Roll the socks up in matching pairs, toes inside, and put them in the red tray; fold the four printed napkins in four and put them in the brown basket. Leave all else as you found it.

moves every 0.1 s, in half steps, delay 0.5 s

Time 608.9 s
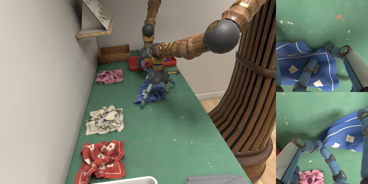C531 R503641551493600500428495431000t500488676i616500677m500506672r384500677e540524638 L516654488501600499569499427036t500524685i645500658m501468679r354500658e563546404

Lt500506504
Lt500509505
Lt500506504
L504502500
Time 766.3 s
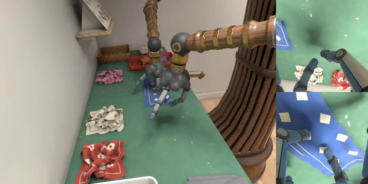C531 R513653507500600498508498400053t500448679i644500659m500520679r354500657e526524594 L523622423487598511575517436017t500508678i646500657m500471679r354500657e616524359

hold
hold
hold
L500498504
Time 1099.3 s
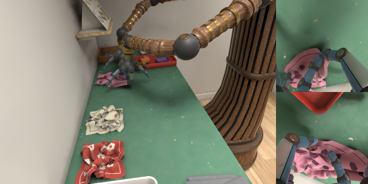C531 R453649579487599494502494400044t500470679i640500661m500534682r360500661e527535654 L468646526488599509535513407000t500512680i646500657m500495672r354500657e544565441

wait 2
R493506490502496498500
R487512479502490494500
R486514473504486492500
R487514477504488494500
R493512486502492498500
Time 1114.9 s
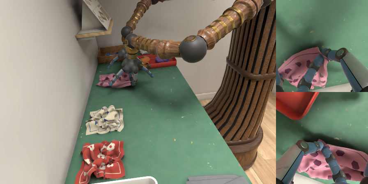C531 R464645573488599495491494401000t500491678i640500661m500511678r360500661e527531655 L476643518488599508536512407000t500512680i646500657m500495672r354500657e550565431

R541476481498510496500 L527480478498498498500
R545470489498508496500e502484504 L535472484500496496500
R548462495496508496500e507474512 L544462493504494496500
R550456499496508496500 L548458495504494498500
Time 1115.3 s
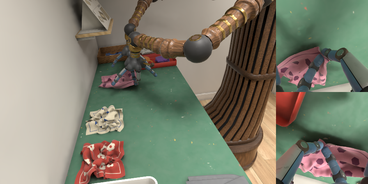C531 R472640569490599493482492402000t500491678i640500661m500511678r360500661e527528656 L481639512489599507537510408000t500512680i646500657m500495672r354500657e553562426

R552456501496506496500 L548458495504494498500e517486477
R552458501496506496500 L546458495504492498500
R550460499498506496500 L546460495504492496500
R550460499498506496500 L548460497504494496500
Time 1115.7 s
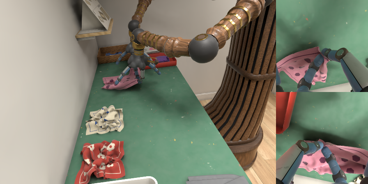C531 R482634566492599492475490404000t500491678i640500661m500511678r360500661e529522659 L488633509490599507540510409000t500512680i646500657m500495672r354500657e557561420

R550458499496508496500 L546458495504494498500
R552458499496508496500e513476515 L548458495504494496500
R548462501498506496500e511476511 L544462495504494496500
R530476500e504490504 L528478496502496498500
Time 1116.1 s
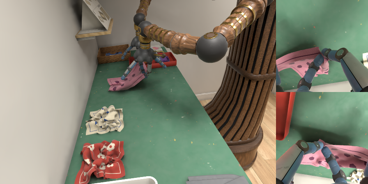C531 R493625566493599490469488406000t500491678i640500661m500511678r360500661e532516664 L498624508491599509545512412000t500512680i646500657m500495672r354500657e562559414

Re500502502 L510492499
hold
R500500500500500498500
hold
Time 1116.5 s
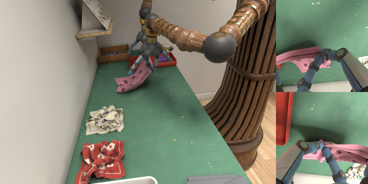C531 R504616565494599488464486408000t500491678i640500661m500511678r360500661e535510668 L508616507492599512549514414000t500512680i646500657m500495672r354500657e566557409

hold
hold
hold
R502494502e498496498 L500494500e496492502
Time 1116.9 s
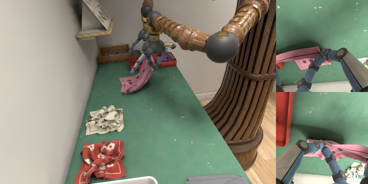C531 R505615565495599488463487408000t500491678i640500661m500511678r360500661e536510668 L509615506493599512550514415000t500512680i646500657m500495672r354500657e567557409

R502482502e498486498 L502482500e496480502
R502468502e498474498 L502468502e496470502
R502458500e498466500 L504458502e496464504
R502450500e500460500 L502450500e496456504
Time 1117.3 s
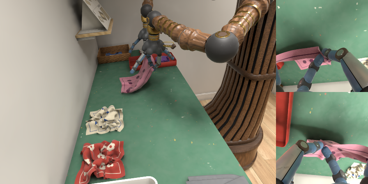C531 R505615565495599488464487408000t500491678i640500661m500511678r360500661e536510668 L509615506493599512550514415000t500512680i646500657m500495672r354500657e567557409

R502452500e500460500 L502450500e496456502
R502460500e498466498 L502458500e496464504
R502462500e498468498 L502462500e496466504
R502462502e498468500 L502464500e496464504
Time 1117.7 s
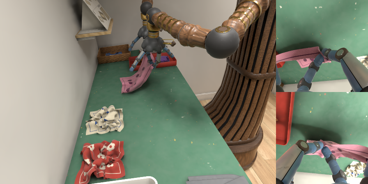C531 R505609565495599488464487408000t500491678i640500661m500511678r360500661e536504668 L509609507493599512550514415000t500512680i646500657m500495672r354500657e567550408

R502460502e498468500 L502462502e496462504
R502458500e498464498 L502458502e496462504
R502460500e498466498 L502460502e496464504
R502462500e498468498 L504462500e498464502
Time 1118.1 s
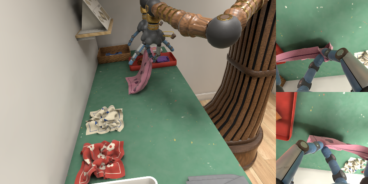C531 R505599565495599488464487408000t500491678i640500661m500511678r360500661e536495668 L509599506493599512550514415000t500512680i646500657m500495672r354500657e566541408

R502464500e498468498 L502464500e498466502
R502464502e498468498 L502464500e496466504
R502464502e498470498 L502464502e496466504
R502464500e498470498 L502464502e496466504
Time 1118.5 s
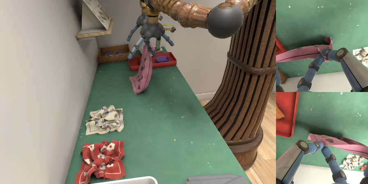C531 R505591565495599488464487408000t500491678i640500661m500511678r360500661e536486668 L509590507493599512550514415000t500512680i646500657m500495672r354500657e566533408

R502464500e498470498 L502464500e496466504
R502466502e498470498 L502464500e498468504
R504472502e496472498 L502470500e498468504
R504482500e496482496 L504482502e498478504
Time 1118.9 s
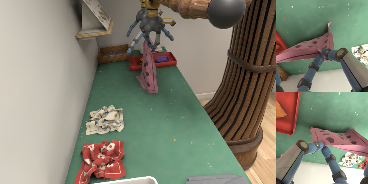C531 R505583565495599488464487408000t500491678i640500661m500511678r360500661e536478669 L509583506493599512550514415000t500512680i646500657m500495672r354500657e566525408

hold
L502498500
hold
hold
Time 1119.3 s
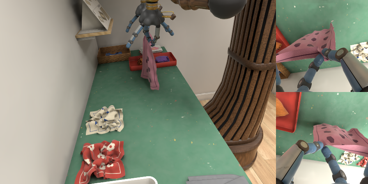C531 R505576565495599488463487408000t500491678i640500661m500511678r360500661e536471668 L509575506493599512550514415000t500512680i646500657m500495672r354500657e566517408

hold
hold
R502498502
B500501500
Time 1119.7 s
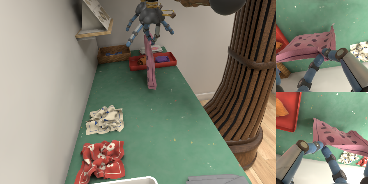C531 R505575565495599488464487408000t500491678i640500661m500511678r360500661e536470668 L509575506493599512550514415000t500512680i646500657m500495672r354500657e567516408

B499509500
B497521499
B495533499
B493544500
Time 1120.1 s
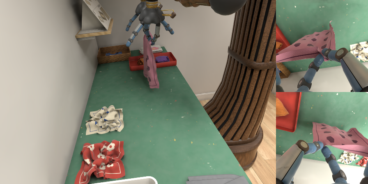C531 R505575565495599488464487408000t500491678i640500661m500511678r360500661e536470668 L509575506493599512550514415000t500512680i646500657m500495672r354500657e567516408

B492551500
B491555499
B491555500
B492552500
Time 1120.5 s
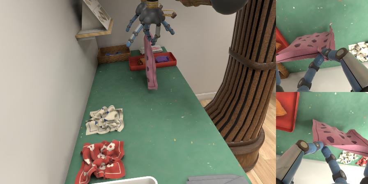C531 R506575559496599487463486408000t500491678i640500661m500511678r360500661e538470660 L511575500493599511550513414000t500512680i646500657m500495672r354500657e568516400

B494545499
B495536499
B496525500
B498512500
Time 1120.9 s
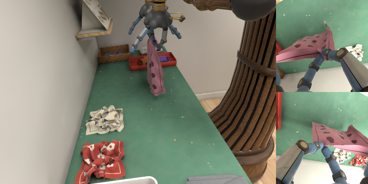C531 R512575533495599488463487408000t500491678i640500661m500511678r360500661e543470637 L516575475493599512550514414000t500512680i646500657m500495672r354500657e574516377

hold
R501498508498500500500
hold
R504498496
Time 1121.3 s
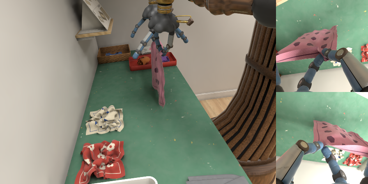C531 R515575517495599488463487408000t500491678i640500661m500511678r360500661e547470621 L520575459493599513550515414000t500512680i646500657m500495672r354500657e576516361

hold
hold
hold
hold
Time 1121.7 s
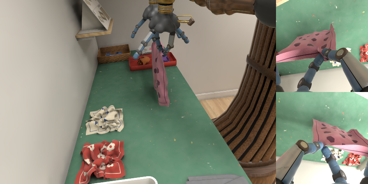C531 R515575519495599487463486408000t500491678i640500661m500511678r360500661e547470621 L519575460493599512549514414000t500512680i646500657m500495672r354500657e576516361

hold
hold
hold
hold
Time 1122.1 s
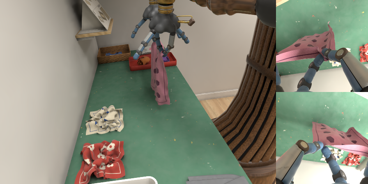C531 R516575517495599487463487408000t500491678i640500661m500511678r360500661e547470621 L520575458493599512550514414000t500512680i646500657m500495672r354500657e577516360

hold
hold
hold
hold
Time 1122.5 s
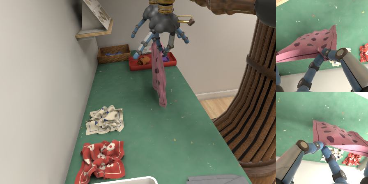C531 R515575518495599487463486408000t500491678i640500661m500511678r360500661e547470621 L520575459493599512550514414000t500512680i646500657m500495672r354500657e577516360

hold
hold
hold
hold
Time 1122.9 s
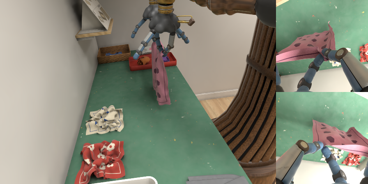C531 R516575517495599487463486408000t500491678i640500661m500511678r360500661e547470621 L520575459493599512550514414000t500512680i646500657m500495672r354500657e577516360

hold
hold
hold
hold
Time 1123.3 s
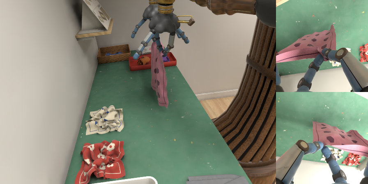C531 R516575517495599487463486408000t500491678i640500661m500511678r360500661e547470621 L520575459493599512550514414000t500512680i646500657m500495672r354500657e577516360

hold
hold
hold
hold
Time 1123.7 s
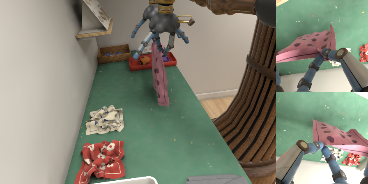C531 R516575517495599487463486408000t500491678i640500661m500511678r360500661e547470621 L520575459493599512550514414000t500512680i646500657m500495672r354500657e577516360

hold
hold
hold
hold
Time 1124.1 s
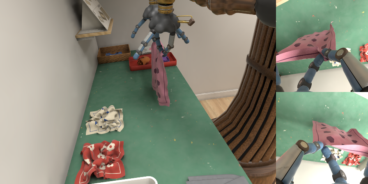C531 R516575517495599487463486408000t500491678i640500661m500511678r360500661e547470621 L520575459493599512550514414000t500512680i646500657m500495672r354500657e577516360

hold
hold
hold
hold
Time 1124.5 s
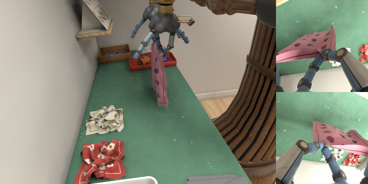C531 R516575517495599487463486408000t500491678i640500661m500511678r360500661e547470621 L520575459493599512550514414000t500512680i646500657m500495672r354500657e577516360

hold
hold
hold
hold
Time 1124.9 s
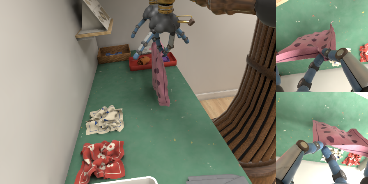C531 R516575517495599487463486408000t500491678i640500661m500511678r360500661e547470621 L520575459493599512550514414000t500512680i646500657m500495672r354500657e577516360

hold
hold
hold
R522492503 L522498503
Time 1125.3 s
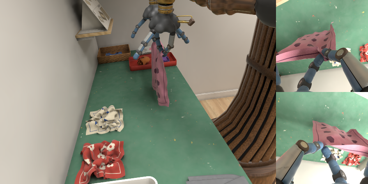C531 R516575517495599487463486408000t500491678i640500661m500511678r360500661e547470621 L520575459493599512550514414000t500512680i646500657m500495672r354500657e577516360

R542486505 L542496503
R551484507 L550494503
R550484505e509486509 L550494503
R548484505e509484507 L548496503
R548484505e509486509 L546498503
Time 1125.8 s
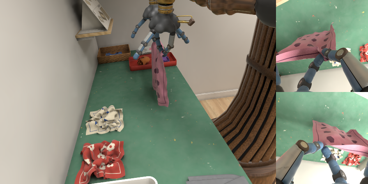C531 R516575517495599487463487408000t500491678i640500661m500511678r360500661e547470621 L520575459493599512550514414000t500512680i646500657m500495672r354500657e577517360

R546486505e509486511 L546498505
R546486505500498500500 L548496505
R544492505 L544498503
R540498503 L538500503
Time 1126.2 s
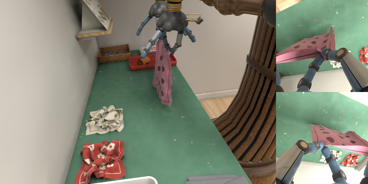C531 R527572518495599487463486408000t500491678i640500661m500511678r360500661e550466624 L531574459492599512550515414000t500512680i646500657m500495672r354500657e581518357

R536502504 L534502504e504498498
R534504504 L534502504
R534504504 L536502504
R534502504 L534504504500498498500
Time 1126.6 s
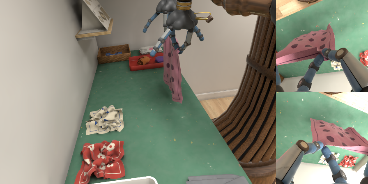C531 R536569519494599487464486408000t500491678i640500661m500511678r360500661e552463626 L540574460492599512550514414000t500512680i646500657m500495672r354500657e584519355

R522502503e500496502 L522502503
R508502501 L508500501
L502502500
R500504500 L498504500
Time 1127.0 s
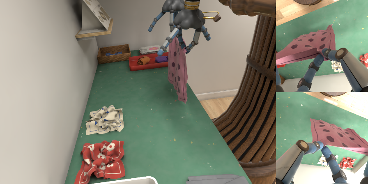C531 R544570520495599487464486408000t500491678i640500661m500511678r360500661e553463626 L548574460492599512550514414000t500512680i646500657m500495672r354500657e586520354

R492512501 L492512501
R486520499 L484520499
R482524499 L480524499
R478524499 L480524499
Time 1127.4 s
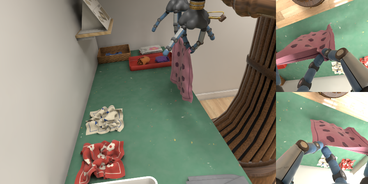C531 R547570520495599487464486408000t500491678i640500661m500511678r360500661e553463626 L552575461493599512550514415000t500512680i646500657m500495672r354500657e587520354

R472524498 L474522498
R468522496 L468520496
R466520496e489516491 L466520496
R466520498e492514495 L466522498
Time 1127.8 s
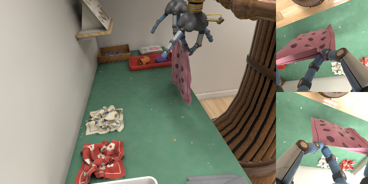C531 R545574520495599487464486408000t500491678i640500661m500511678r360500661e551466626 L549578461493599512550514415000t500512680i646500657m500495672r354500657e587522355

R466520498e491518493 L466522498
R466520498e492520495 L466520498
R468518498e492516495 L468516498
R470516498e491516493 L470514498
